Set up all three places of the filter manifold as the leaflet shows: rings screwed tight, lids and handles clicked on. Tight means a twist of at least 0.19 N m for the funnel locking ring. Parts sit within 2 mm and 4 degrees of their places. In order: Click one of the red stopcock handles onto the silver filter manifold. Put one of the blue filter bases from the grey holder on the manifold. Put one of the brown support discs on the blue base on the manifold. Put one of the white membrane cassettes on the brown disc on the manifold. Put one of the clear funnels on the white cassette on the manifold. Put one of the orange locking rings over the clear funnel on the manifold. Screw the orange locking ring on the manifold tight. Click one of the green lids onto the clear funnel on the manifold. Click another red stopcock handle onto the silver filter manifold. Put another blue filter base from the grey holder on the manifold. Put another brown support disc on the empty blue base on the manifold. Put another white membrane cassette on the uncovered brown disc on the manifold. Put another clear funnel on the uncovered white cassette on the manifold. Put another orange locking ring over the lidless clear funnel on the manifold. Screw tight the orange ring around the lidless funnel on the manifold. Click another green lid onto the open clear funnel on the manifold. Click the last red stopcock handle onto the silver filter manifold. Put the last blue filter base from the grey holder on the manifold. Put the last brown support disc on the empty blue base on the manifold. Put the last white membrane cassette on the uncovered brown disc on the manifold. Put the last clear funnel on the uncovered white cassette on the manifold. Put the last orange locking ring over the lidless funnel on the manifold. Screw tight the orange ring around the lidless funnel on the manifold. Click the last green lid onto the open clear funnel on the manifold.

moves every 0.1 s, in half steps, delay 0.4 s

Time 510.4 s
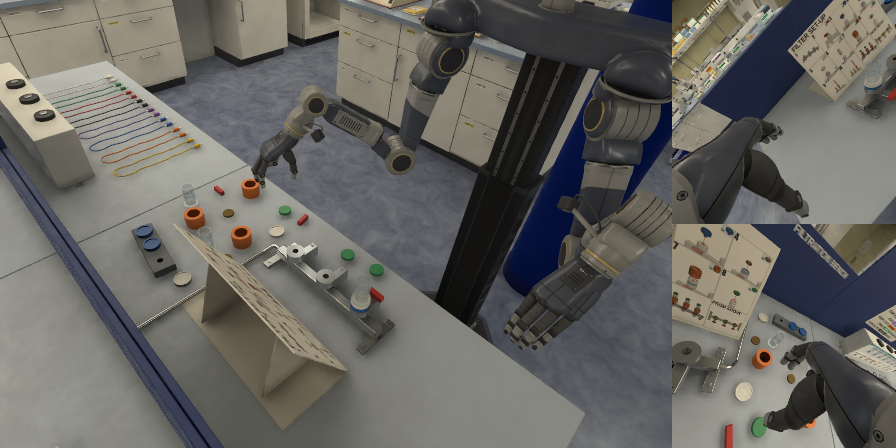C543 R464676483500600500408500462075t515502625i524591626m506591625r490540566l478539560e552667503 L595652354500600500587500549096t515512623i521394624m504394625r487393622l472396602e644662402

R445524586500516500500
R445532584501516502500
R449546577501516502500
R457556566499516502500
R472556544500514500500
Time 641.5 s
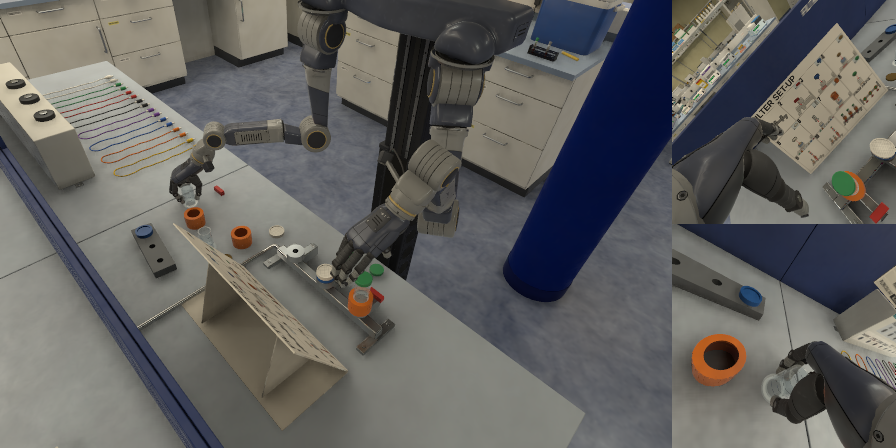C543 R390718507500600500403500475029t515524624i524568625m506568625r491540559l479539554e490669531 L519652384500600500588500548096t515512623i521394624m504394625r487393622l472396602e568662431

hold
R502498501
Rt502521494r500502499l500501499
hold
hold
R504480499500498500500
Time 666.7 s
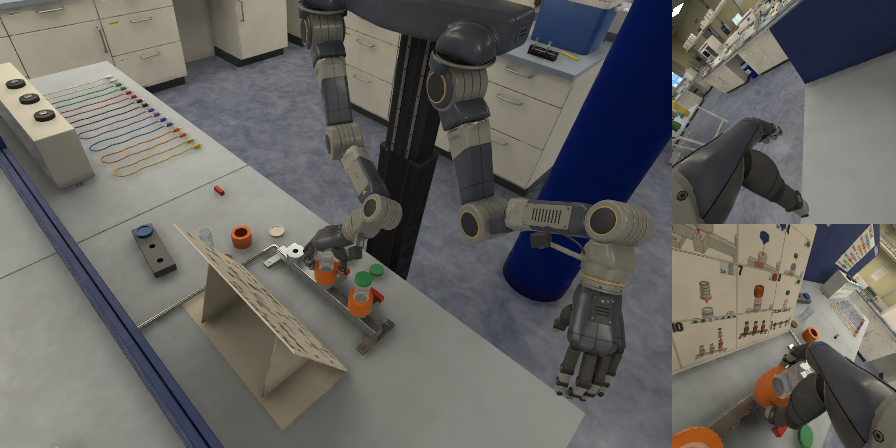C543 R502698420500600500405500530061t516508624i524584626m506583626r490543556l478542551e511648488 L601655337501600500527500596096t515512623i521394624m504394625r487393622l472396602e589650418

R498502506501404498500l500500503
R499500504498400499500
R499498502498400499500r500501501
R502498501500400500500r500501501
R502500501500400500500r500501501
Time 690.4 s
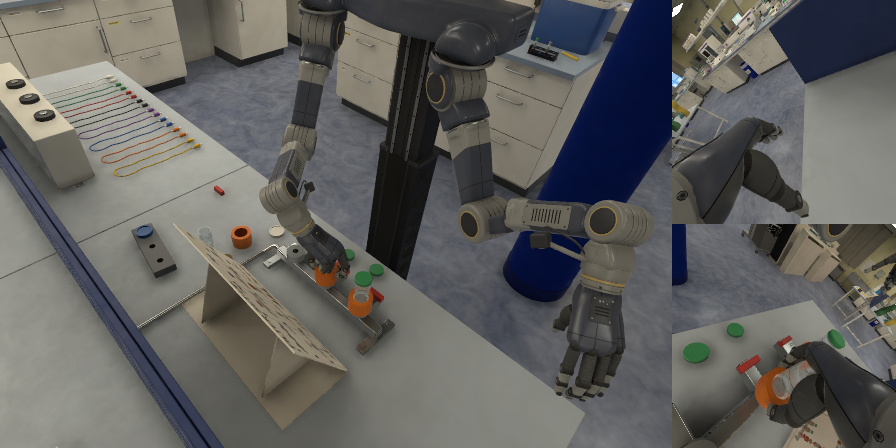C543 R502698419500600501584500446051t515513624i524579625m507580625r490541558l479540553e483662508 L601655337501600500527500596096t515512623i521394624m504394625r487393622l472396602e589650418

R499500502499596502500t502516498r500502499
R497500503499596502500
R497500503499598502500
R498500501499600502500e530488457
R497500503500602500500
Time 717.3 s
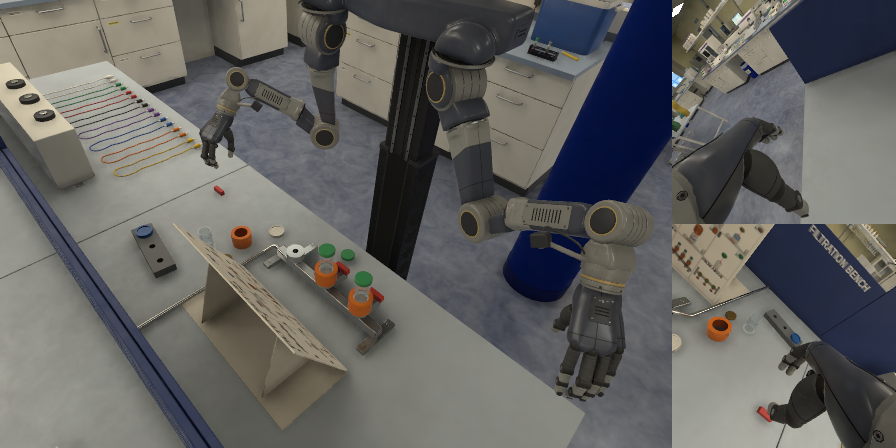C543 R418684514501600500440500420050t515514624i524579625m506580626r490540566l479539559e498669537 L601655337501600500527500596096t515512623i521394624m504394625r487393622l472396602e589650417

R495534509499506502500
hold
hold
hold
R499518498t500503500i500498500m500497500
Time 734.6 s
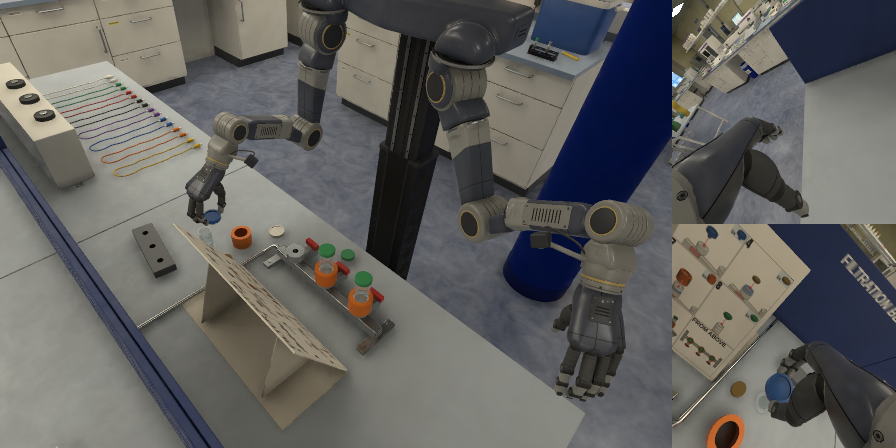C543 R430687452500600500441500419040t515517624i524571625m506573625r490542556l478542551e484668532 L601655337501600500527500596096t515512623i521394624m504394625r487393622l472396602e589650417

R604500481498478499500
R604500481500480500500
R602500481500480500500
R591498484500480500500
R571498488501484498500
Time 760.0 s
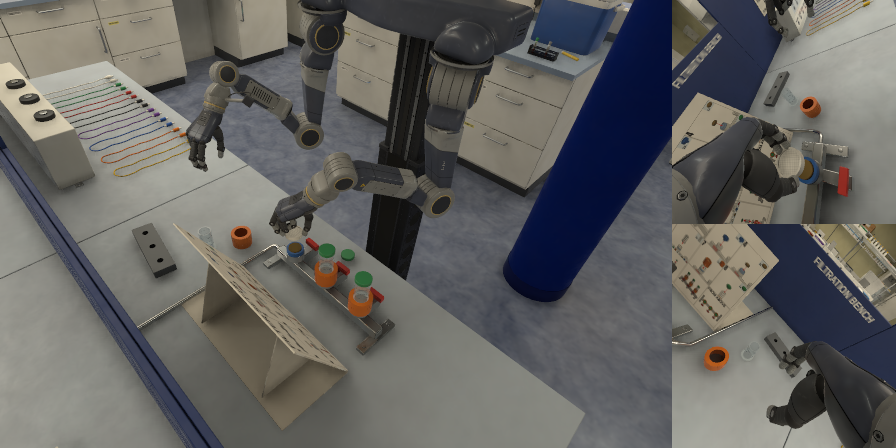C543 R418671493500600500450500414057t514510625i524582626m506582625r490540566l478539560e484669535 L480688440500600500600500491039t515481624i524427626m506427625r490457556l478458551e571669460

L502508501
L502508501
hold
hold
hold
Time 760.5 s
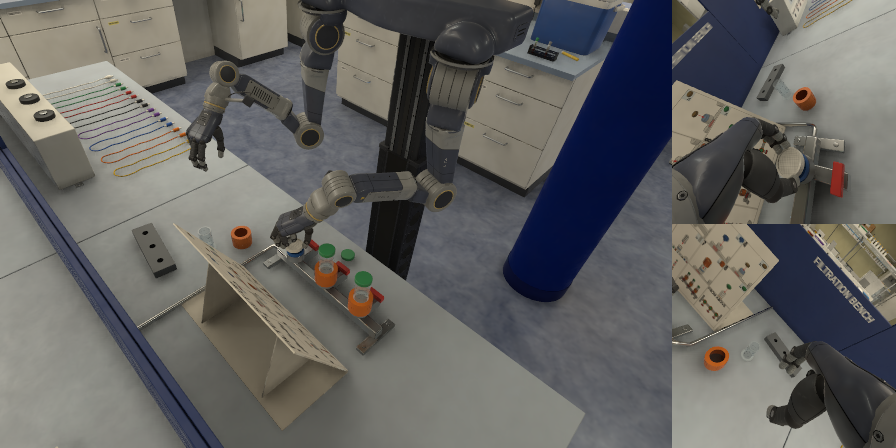C543 R418671493500600500450500414057t514510625i524582626m506582625r490540566l478539560e484669535 L480699440500600500600500491040t516482624i524427626m506427625r490457556l478458551e573669466

R502498501
hold
hold
hold
hold
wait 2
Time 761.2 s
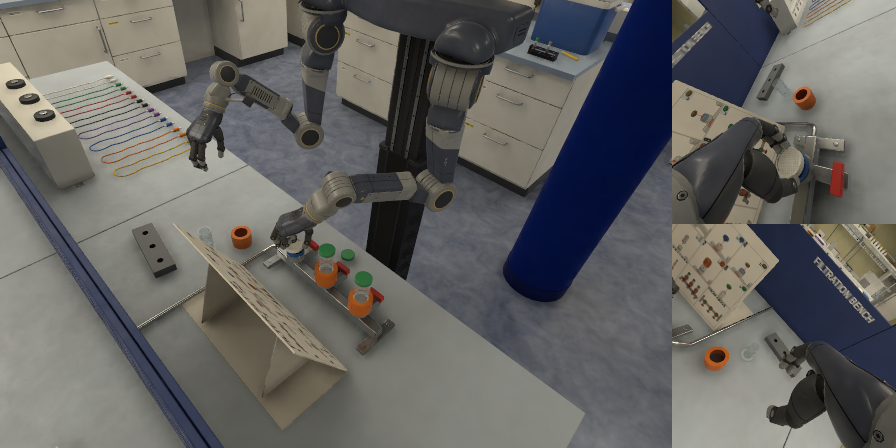C543 R418671493500600500450500414057t514510625i524582626m506582625r490540566l478539560e484669535 L480700440500600500600500491040t516482624i524427626m506427625r490457556l478458551e573669466

hold
hold
hold
Lt500486498
hold
L502500501
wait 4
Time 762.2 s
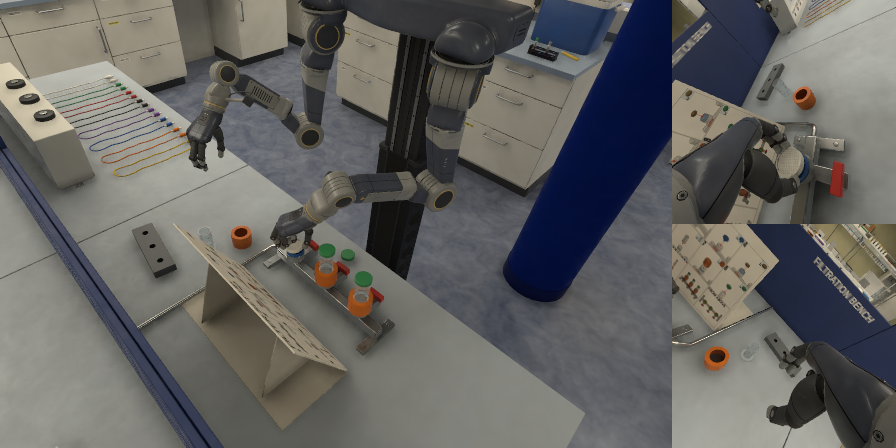C543 R418671493500600500450500414057t514510625i524582626m506582625r490540566l478539560e484669535 L480700440500600500600500491040t516482624i524427626m506427625r490457556l478458551e573669466

hold
hold
hold
R500500479500504500500 L502500501t501489499i500505499m500504499
R499502456500508500500 Lt500497500i500501500m500501500
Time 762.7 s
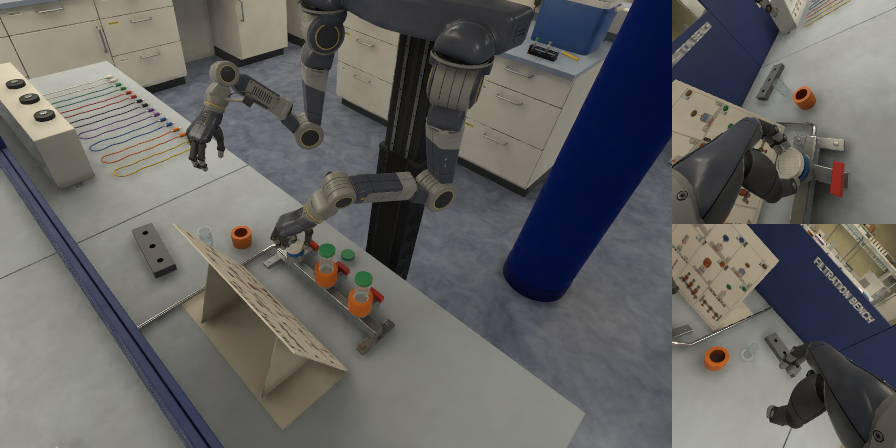C543 R418671493500600500450500414057t514510625i524582626m506582625r490540566l478539560e484669535 L480700440500600500600500491040t515482624i523427625m506428625r490457556l478458551e573669466

R496506425500512500500 Lt500501500i500499500m500499500
R494514404500516500500 Lt500502500i500498500m500498500
R495526398499518502500 Lt500503500i500496500m500496500
R496540403499518502500 L504496501t500504500i500495500m500494500
R495560419499518502500 L503480503t500505500i500493500m500493500r500501502l500501501
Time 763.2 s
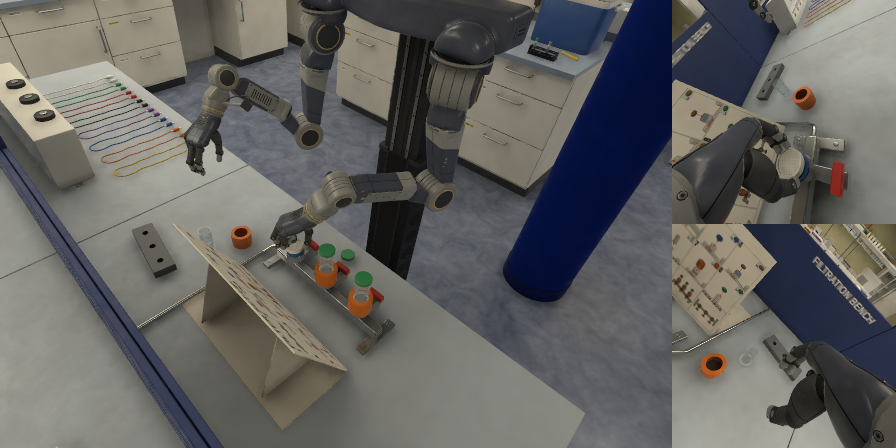C543 R418672486501600500446500416057t514510625i524582626m506582625r490540566l478539560e484669534 L480700440500600500600500491041t515484624i524427626m506427625r490457556l478458551e573669466

R498576439499516502500 L502462501500498500500t500502500r500502506l501502505
R500574465499514502500 L503436497500492500500r500502504l501503505
R502558486499510502500 L505414489500488500500r500502506l501501505
R503532497 L509406478500486500500r500501505l500500504
R502508501498502499500 L512410466500486500500
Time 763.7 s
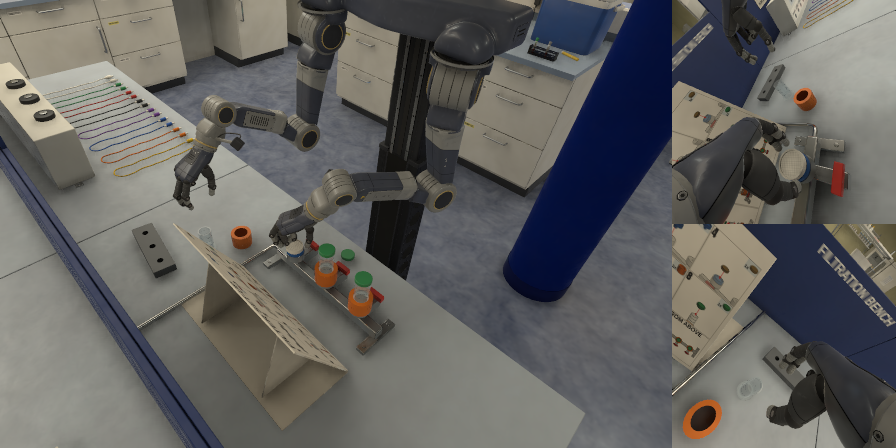C543 R416683461501600500433501426057t514511625i524582626m506582625r490540566l478539560e480668529 L480697440500600500600500491054t515489624i524419626m506420625r490457557l478459551e573669466

R502500501 L516418455500486500500r500500502l500500502
L519426443500486500500r500500501
L525438432500486500500
L528448423500486500500
L529458419500486500500
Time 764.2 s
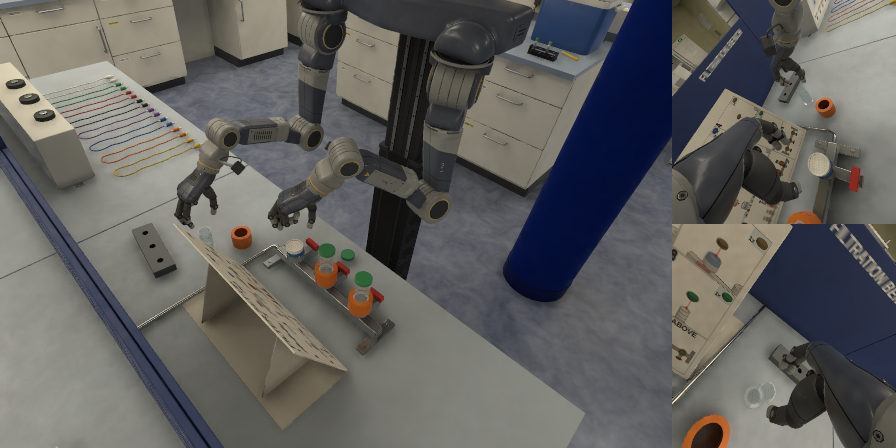C543 R416694457501600500429500430057t514511625i524582626m506582625r490540566l478539560e483668530 L483672433500600500600500504056t515489624i524418626m506418625r490460565l478461559e566668450

L530466415500486500500
L531474411500486500500
L531480411500486500500e505480456
L531486411500484500500
L531492413498486499500
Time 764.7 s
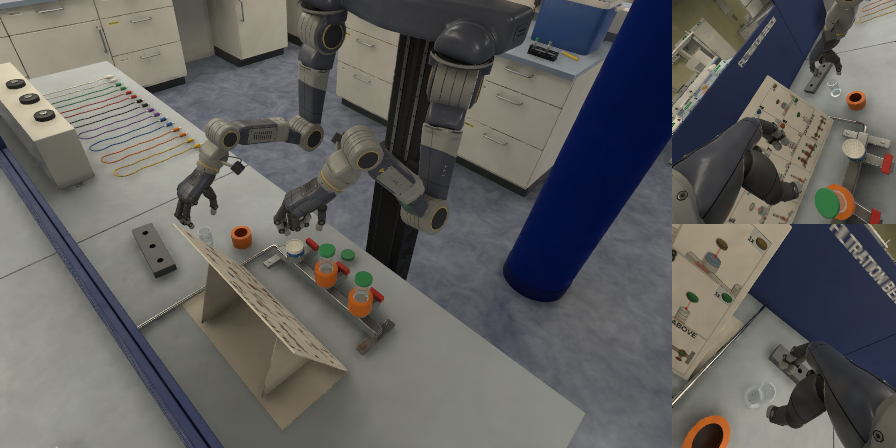C543 R416694457500600500429500430057t514511625i524582626m506582625r490540566l478539560e483668530 L489659413500600500599500516056t515489624i524418626m506418625r490460566l478461559e562665438

L524494428498488499500
L517496451500492500500
L509498476500496500500
hold
hold
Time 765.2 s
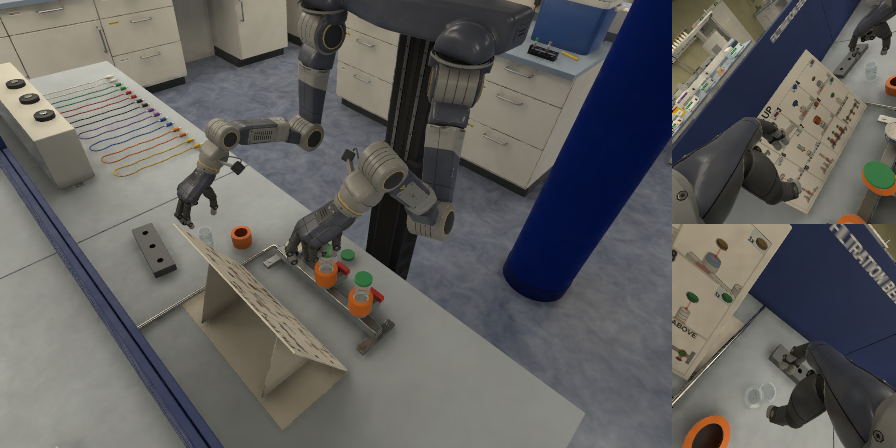C543 R416694457500600500429500430057t514511625i524582626m506582625r490540566l478539560e483668530 L497655389500600500595500530056t515489624i524418626m506418625r490460566l478461559e563660427

hold
hold
hold
R499500502 L501500504
hold
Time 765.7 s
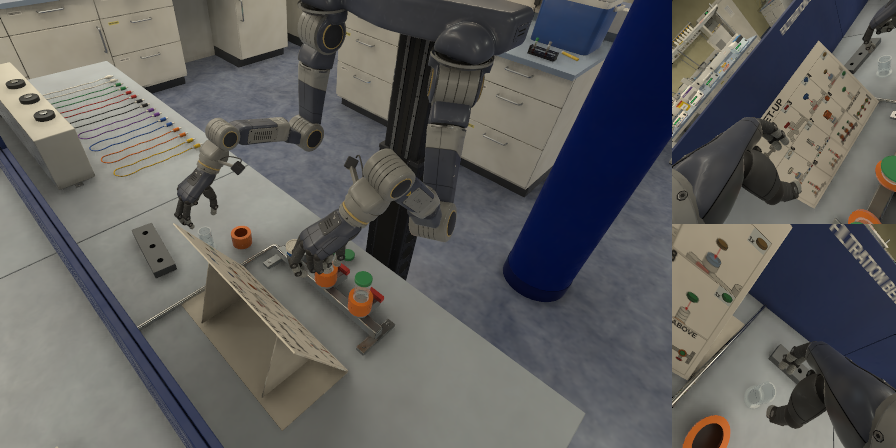C543 R416694457500600500429500430057t514511625i524582626m506582625r490540566l478539560e483668530 L499655384500600500595500532056t515489624i524418626m506418625r490460566l478461559e563659425

R499498504
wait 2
R500516500
R500538500
R499558502
R499572502
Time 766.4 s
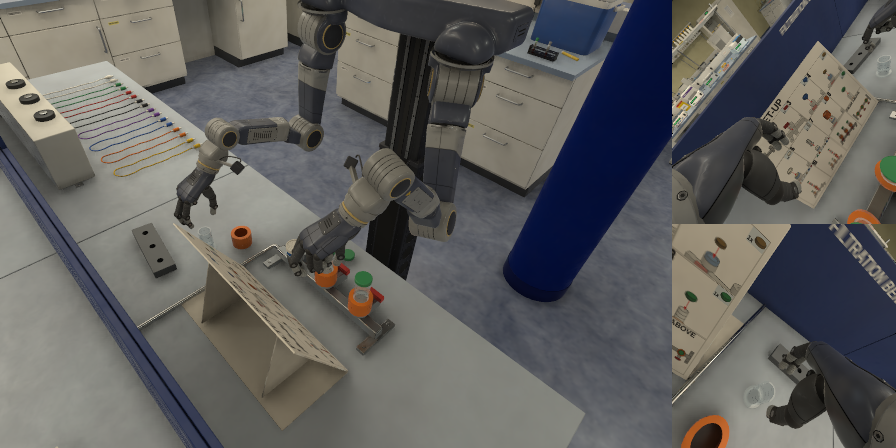C543 R415694457500600500429500430057t514511625i524582626m506582625r490540566l478539560e483668530 L498655384500600500595500532056t515489624i524418626m506418625r490460566l478461559e563659425

R501580502
R503578503499500502500
R501552502
R501524502
R501508502
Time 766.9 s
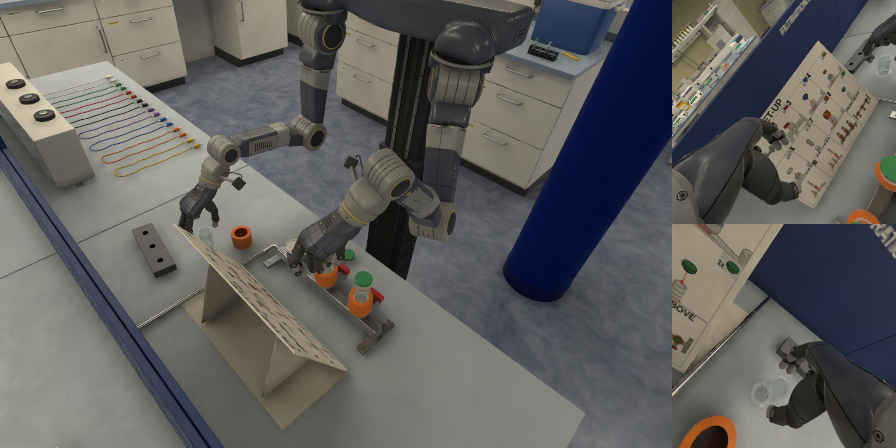C543 R415708457501600500429501430057t514511625i524582626m506582625r490540566l478539560e485669532 L498655384500600500595500532056t515489624i524418626m506418625r490460566l478461559e563659425

hold
hold
hold
Rt501508500i500492500m500492500
Rt501512500i500488500m500488500
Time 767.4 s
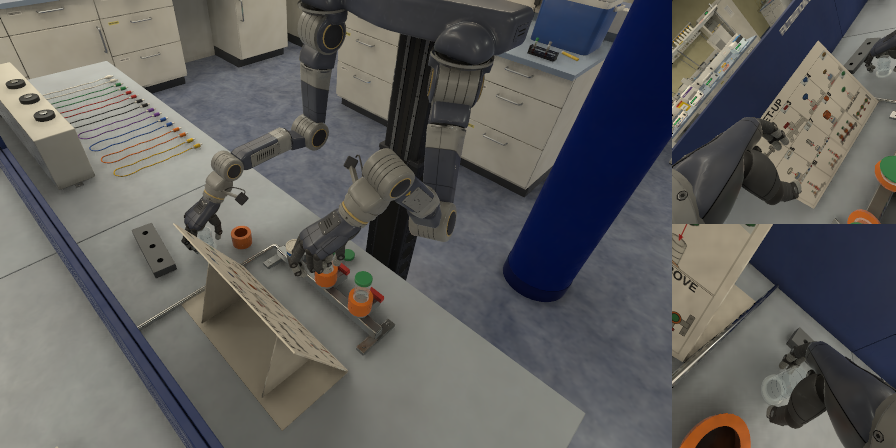C543 R415718457500600500429500430057t514511625i524582626m506582625r490540566l478539560e487669533 L498655384500600500595500532056t515489624i524418626m506418625r490460566l478461559e563659425

Rt500512500i500488500m500488500
Rt500511500i500487500m500488500
Rt500510500i500494500m500495500
Rt500503499i500498499m500499499
Rt501512497i499495498m500497498r500500498l501501498
Rt502520494i498490497m500492497r500500497
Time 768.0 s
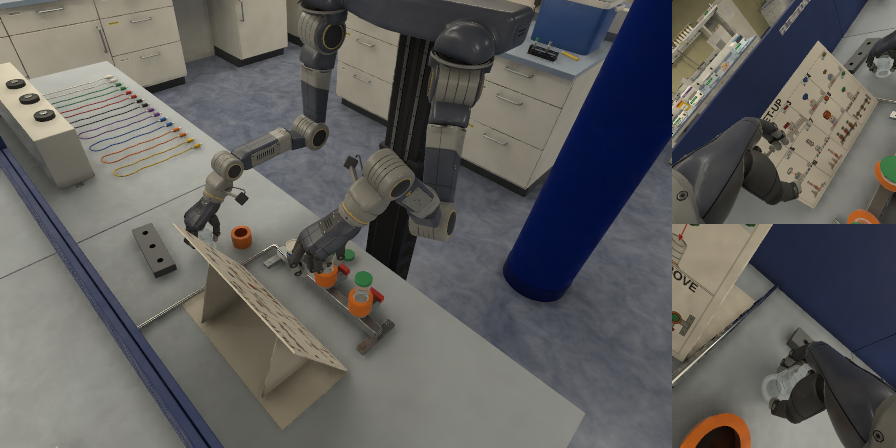C543 R415718457500600500429500430032t515522625i524569626m506569625r490540566l478539560e487669533 L498655384500600500595500532056t515489624i524418626m506418625r490460566l478461559e563659425

Rt502521494i498489497m499491497r500500497l501500497
Rt502522493i498486496m499488496r500500497l500500498
Rt502522494r500500497l500500498
Rr500500497l501500498
Rm500490497r500500497l501501498
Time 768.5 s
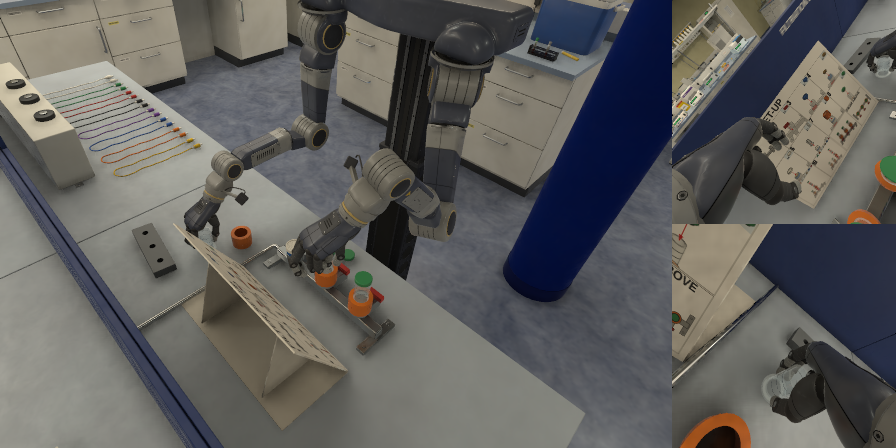C543 R415718457500600500429500430030t515524624i524569626m507568625r490540564l479540558e487669533 L498655384500600500595500532056t515489624i524418626m506418625r490460566l478461559e563659425

hold
Rr500501497l500500498
hold
Rl500501498
hold
Rr499501499l500501499
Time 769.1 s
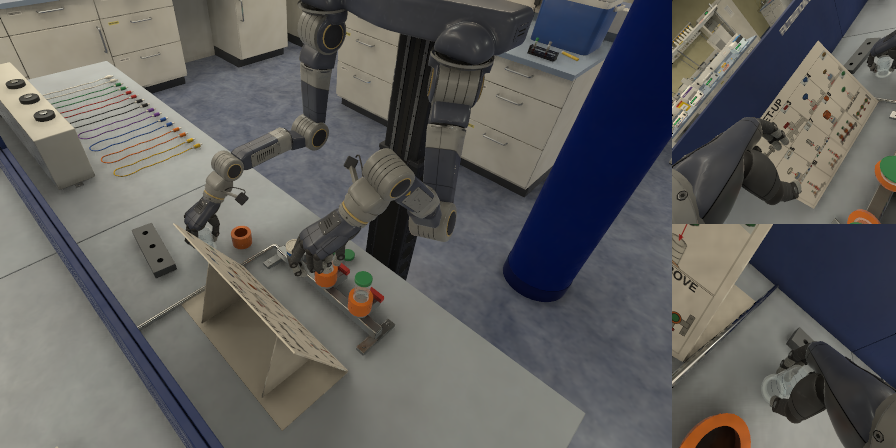C543 R415718457500600500429500430029t515524624i524568625m506567625r490540559l479540554e487669533 L498655384500600500595500532056t515489624i524418626m506418625r490460566l478461559e563659425

R502488501
R502470501500496500500
R508446500500492500500r500502499
R518420497500488500500
R531412493500484500500 L501498502
R547414489500482500500
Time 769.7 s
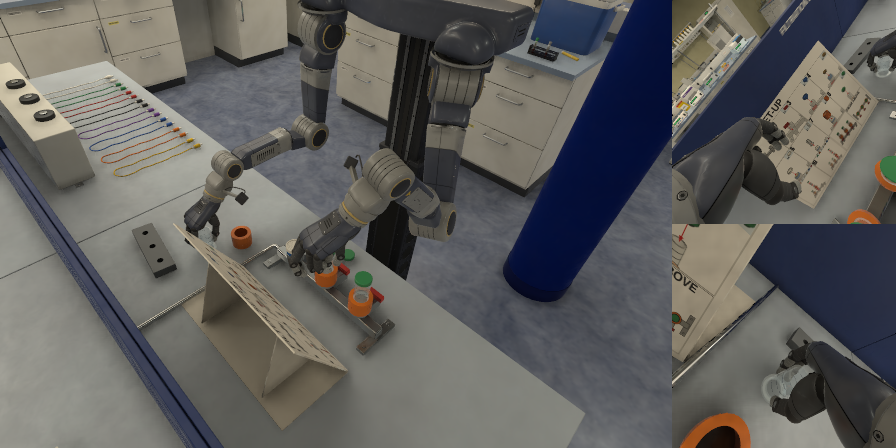C543 R415717457500600500429500430029t515524624i524568625m506567625r490542556l478541551e487669533 L498655384500600500595500532056t515489624i524418626m506418625r490460566l478461559e563659425

R563424486501482498500
R574438483501482498500
R583450481500482500500
R588458479500482500500
R591466477501482498500
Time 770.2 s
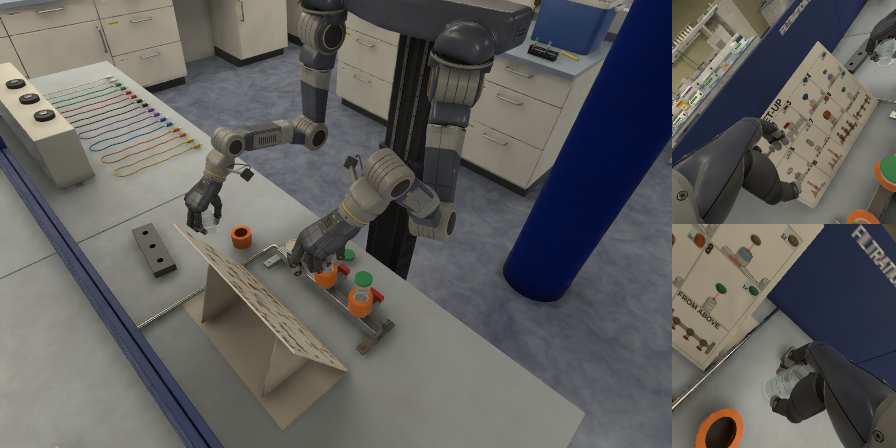C543 R422697455499600500438499422029t515524624i524568625m506567625r490543556l478541551e486669533 L498655384500600500595500532056t515489624i524418626m506418625r490460566l478461559e563659425

R592474478501482498500
R595480477500482500500
R597484477500482500500
R597490477501482498500
R595492477501484498500
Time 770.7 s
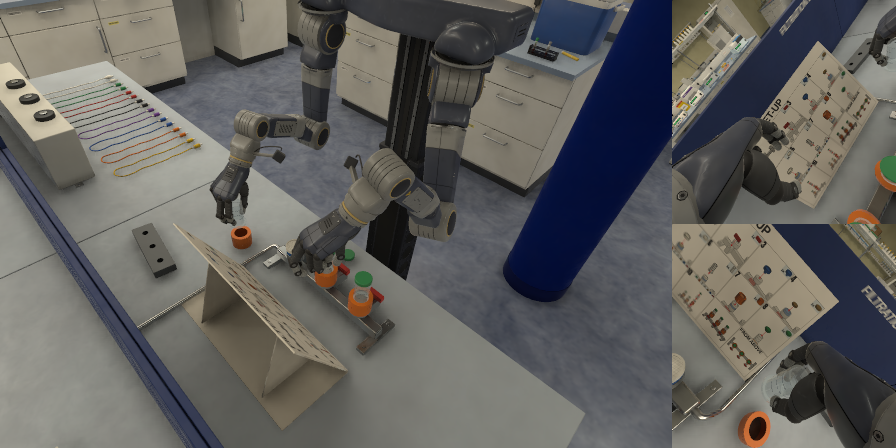C543 R444684450500600500452500412029t515524624i524568625m506567625r490543556l478541551e488669534 L499655384500600500595500532056t515489624i524418626m506418625r490460566l478461559e563659425

R586494480500486500500
R565496486500488500500
R540498493498492499500
R517498499
hold
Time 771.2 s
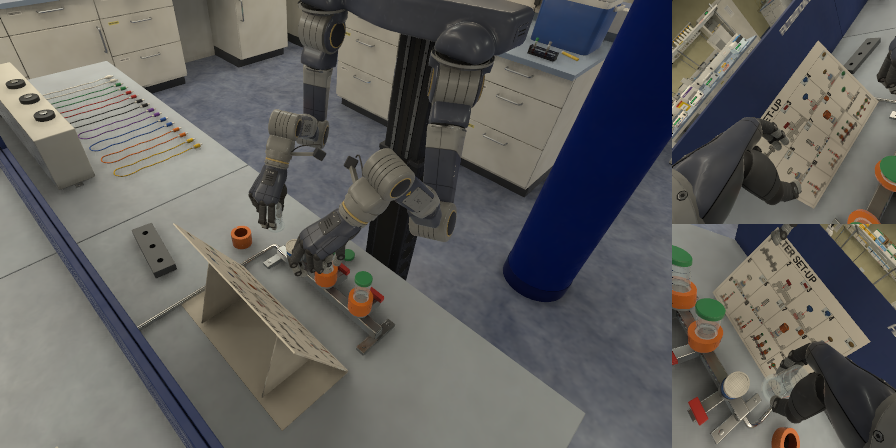C543 R471680443500600500467500405029t515524624i524568625m506567625r490543556l478541551e488669533 L499655384500600500595500532056t515489624i524418626m506418625r490460566l478461559e563659425

R499498502501500498500
hold
R499500502
hold
R501502504
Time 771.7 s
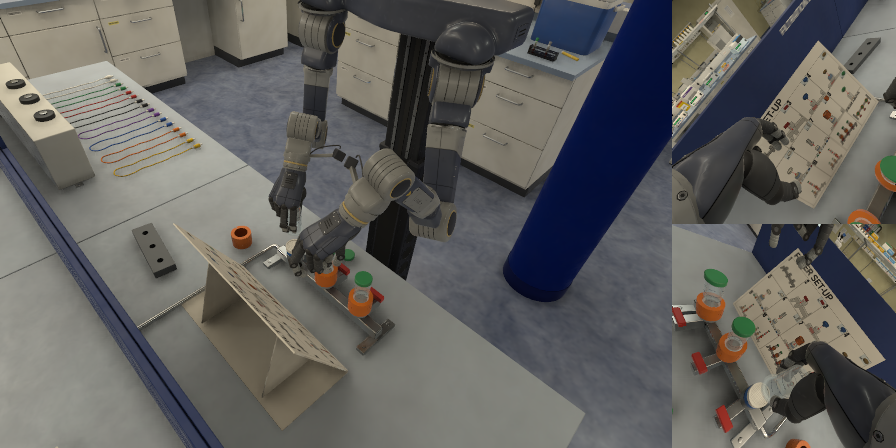C543 R481680440500600500473500404029t515524624i524568625m506567625r490543556l478541551e488669532 L499655384500600500595500532056t515489624i524418626m506418625r490460566l478461559e563659425

R499516504
R497534503
R499552504
R499560502
R501546502
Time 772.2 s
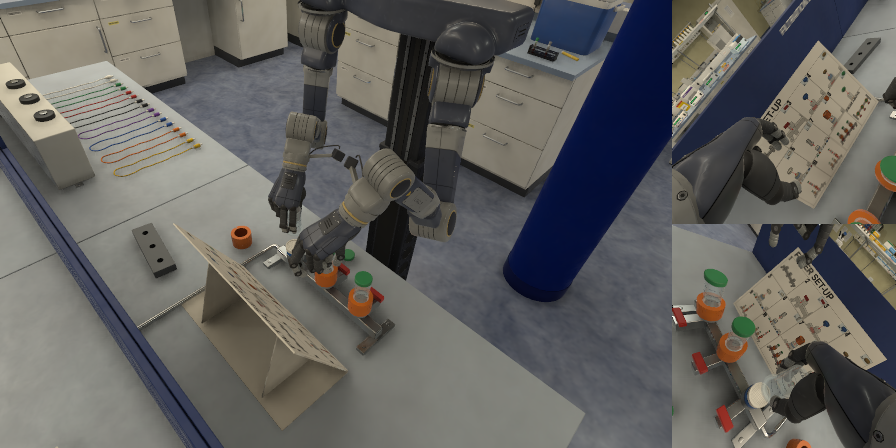C543 R481680440500600500473500404029t515524624i524568625m506567625r490543556l478541551e488669532 L499655384500600500595500532056t515489624i524418626m506418625r490460566l478461559e563659425

R501526502
R501512498
R501506496
R507502498
R510500501
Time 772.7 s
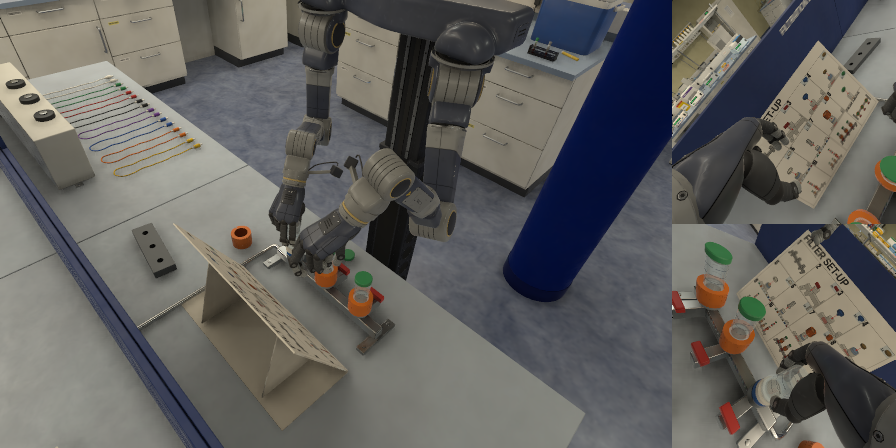C543 R480693440500600501473501404029t515524624i524568625m506567625r490543556l478541551e492669538 L499655384500600500595500532056t515489624i524418626m506418625r490460566l478461559e563659425

R508500507
R505502510
R501500511
R497500511
R491500508
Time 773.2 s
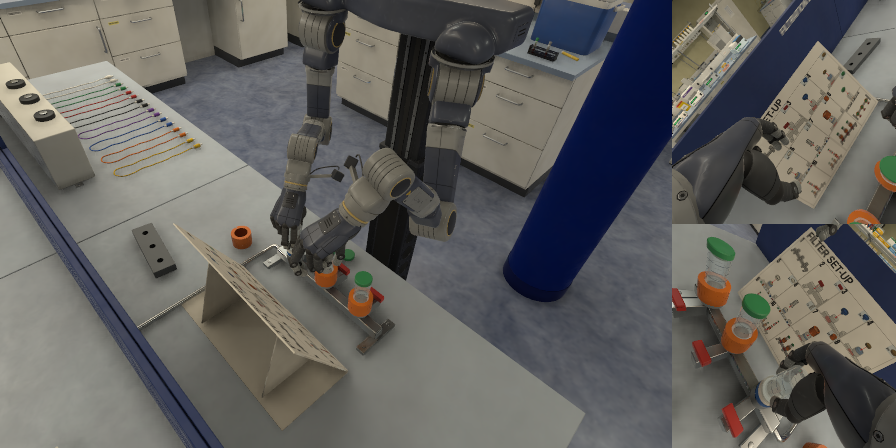C543 R481694440500600500473500404029t515523625i524567625m506567625r490543556l478541551e492669539 L498655384500600500595500532056t515489624i524418626m506418625r490460566l478461559e563659425

R491500503
R492500498
R495502494
R500502494
R504500495
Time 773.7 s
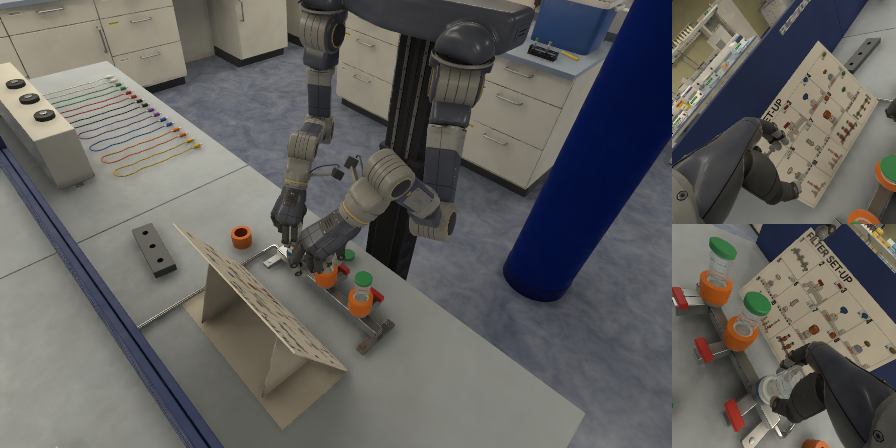C543 R480694441500600500473500404029t515523625i524567625m506567625r490543556l478541551e493669540 L499655384500600500595500532056t515489624i524418626m506418625r490460566l478461559e563659425

R506500502
R506500508t500523494i499488497m500490496
hold
hold
hold
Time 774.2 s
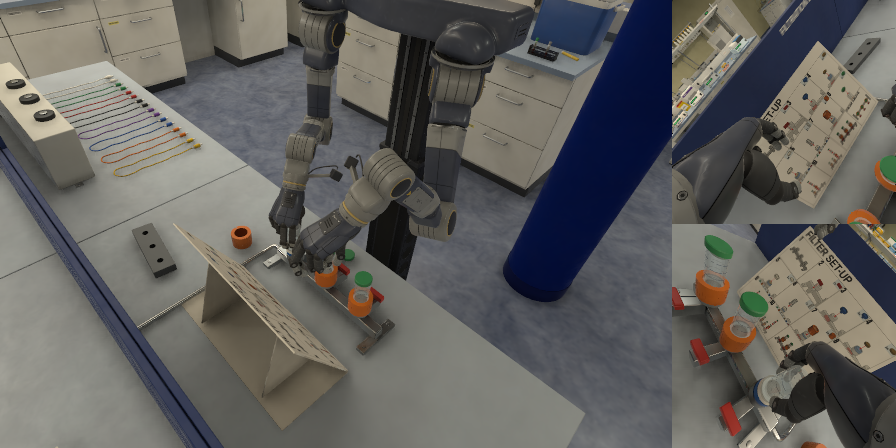C543 R480695440500600500473500404029t516523625i524567625m506566625r490543556l478541551e492669538 L499655384500600500595500532056t515489624i524418626m506418625r490460566l478461559e563659425

Rt501512498i499494499m500495498
Rt501500500i499500500m500499500
Rt500499500i500502500m500501500
Rt500498500i500503500m500503500
Rt500497500i500504500m500504500
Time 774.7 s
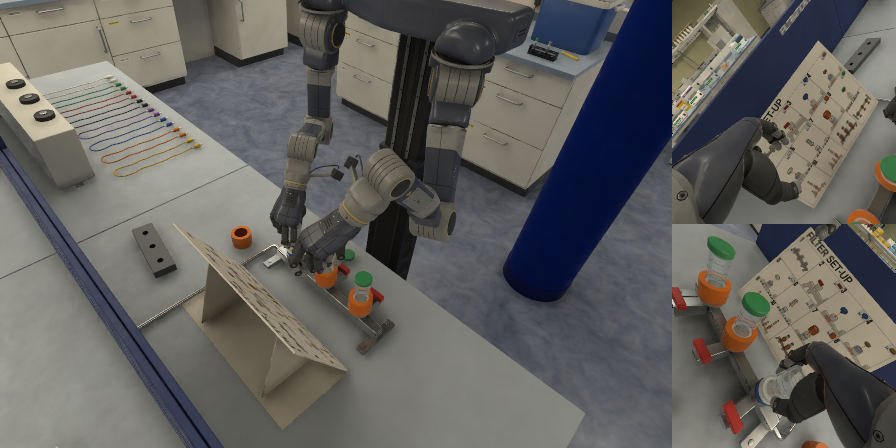C543 R481695440500600500473500404029t514523625i524567625m506567625r490543556l478541551e493669539 L499655384500600500595500532056t515489624i524418626m506418625r490460566l478461559e563659425

Rt500493500i500508500m500509500r500499502l500499502
Rt501486500i500515500m500515500r500496503l501497503
Rt501483500i500519500m500519500r500499505l501498505
Rr500499503l500499503
Rt500494499r500501505l500500502
Rl500500502
hold
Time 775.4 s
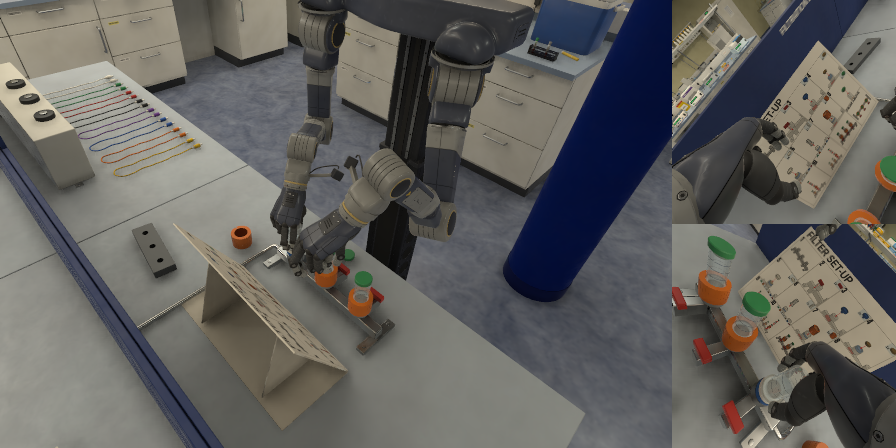C543 R481695441500600500473500404050t515514625i524578626m507578625r490541558l478540553e493669539 L499655384500600500595500532056t515489624i524418626m506418625r490460566l478461559e563659425

Rr500500502l501500502
Rl501500502
R501496502
Rr500499501
R501488502
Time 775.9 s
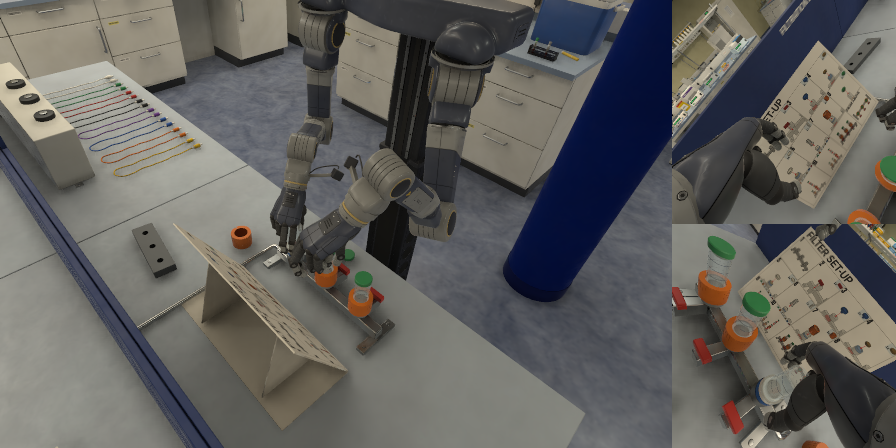C543 R481695441500600500473500404075t515502624i524592626m507592625r490541564l478539558e493669539 L499655384500600500595500532056t515489624i524418626m506418625r490460566l478461559e563659425

R499474504
R499450504
R497424503
R479422514
R451444531
R430470544
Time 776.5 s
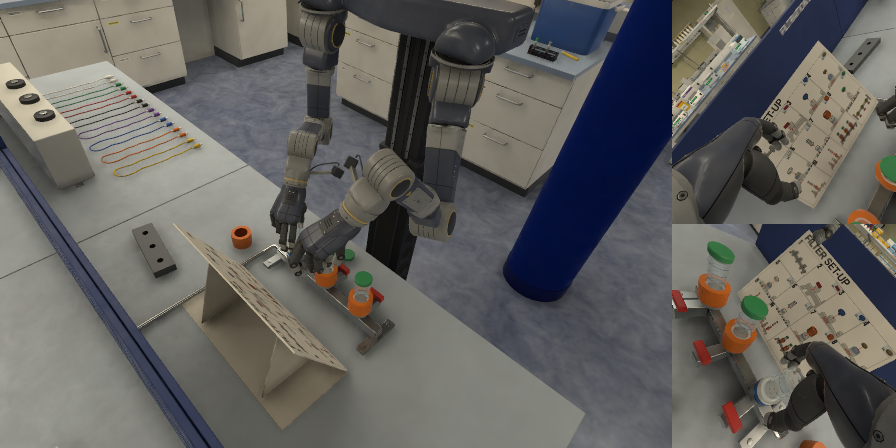C543 R481692441500600500473500404075t515502624i524592626m507592625r490540566l479539559e492669538 L499655384500600500595500532056t515489624i524418626m506418625r490460566l478461559e563659425

R420490551
R417504552
R417510552
R420520549
R423532548
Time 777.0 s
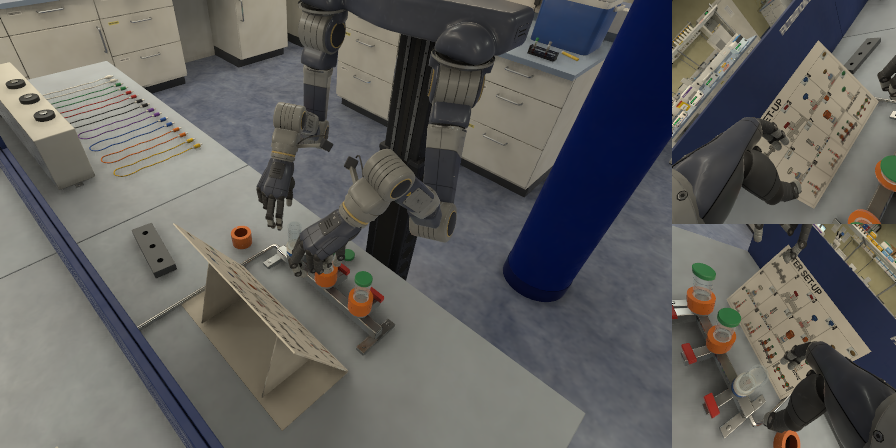C543 R469676447500600500473500404075t515502624i524592626m507592625r490540566l479539559e490669535 L499655384500600500595500532056t515489624i524418626m506418625r490460566l478461559e563659425

R433548542
R443564535
R461566526
R481558515499500502500
R494538506
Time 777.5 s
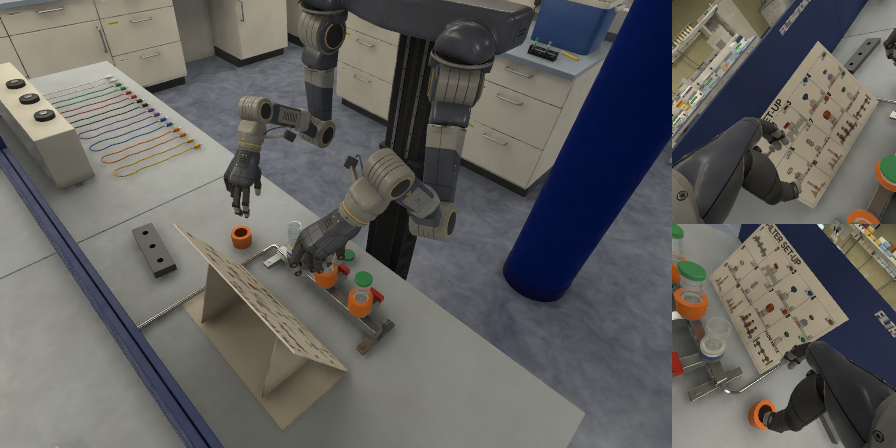C543 R448680460501600500473500404075t515502624i524592626m507592625r490540566l479539559e492669537 L498655384500600500595500532056t515489624i524418626m506418625r490460566l478461559e563659425

hold
R501502502
hold
hold
R500516500
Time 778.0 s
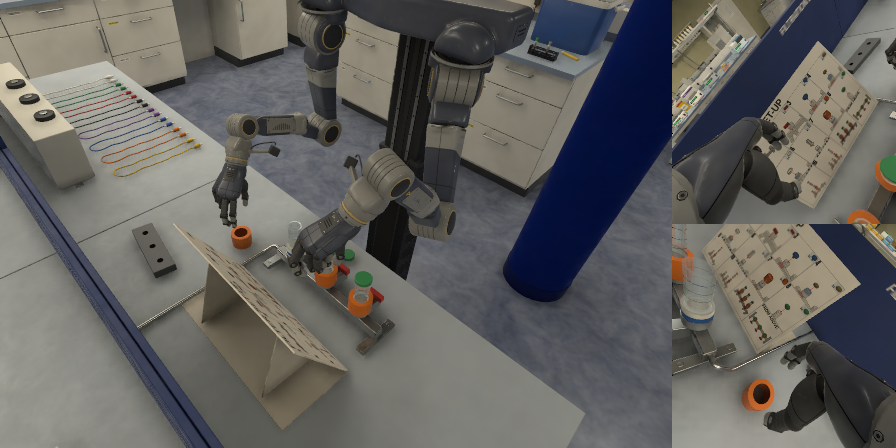C543 R439696465500600500473500404075t515502624i524592626m507592625r490540566l479539559e497669540 L498655384500600500595500532056t515489624i524418626m506418625r490460566l478461559e563659425

R500534500
R500548500
R499556502
R501560502
R501556502
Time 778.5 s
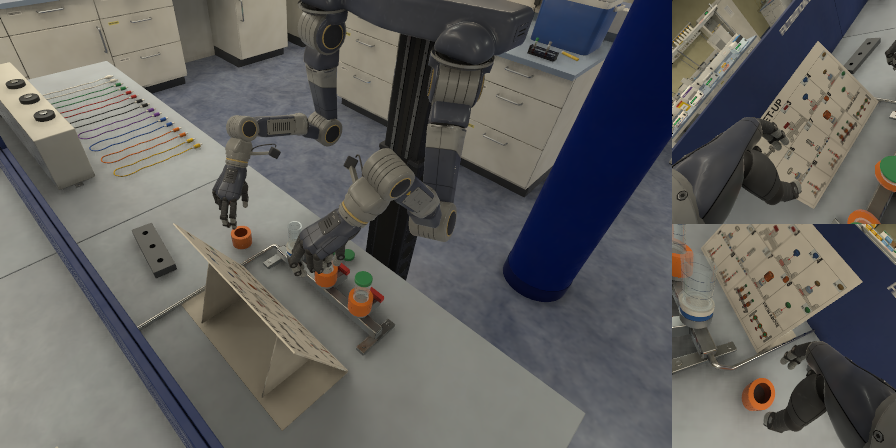C543 R439698465500600500473500404075t515502624i524592626m507592625r490540566l479539559e497669541 L498655384500600500595500532056t515489624i524418626m506418625r490460566l478461559e563659425

R501540502
R501522502
hold
hold
hold
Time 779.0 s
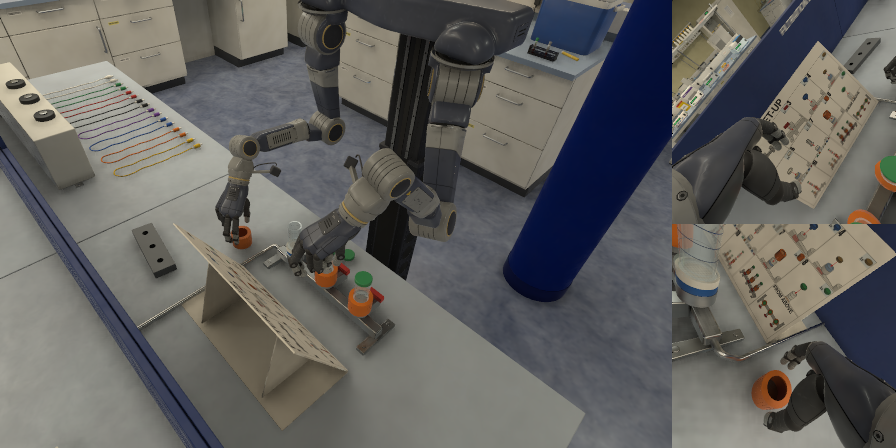C543 R439714465500600500473500404075t515502624i524592626m507592625r490540566l479539559e500669542 L498655384500600500595500532056t515489624i524418626m506418625r490460566l478461559e563659425

Rt500510500i500493499m500492500
Rt500514500i499490499m500488500
Rt500513500i500489500m500488500
Rt500511500i500487500m500489500
Rt500503500i500499500m500499499
Rt501509500i499499500m500498499r500500497l500501498
